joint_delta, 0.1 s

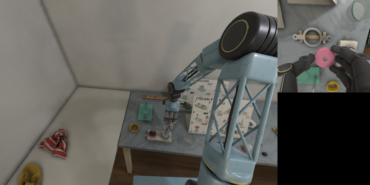R joints 17 34 20 120 -22 31 -154, 612 -7 955, -2 0 -100, -99 11 2, 53, tips 0 -36 176, 30 27 177, 0 41 179, -30 28 177. Torso joints 580. Base. Camera 23 206 1736, 73 2 -68, 3 -100 0

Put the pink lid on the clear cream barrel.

R533438528538522534479485t500513497i500498499m500482497r500497499
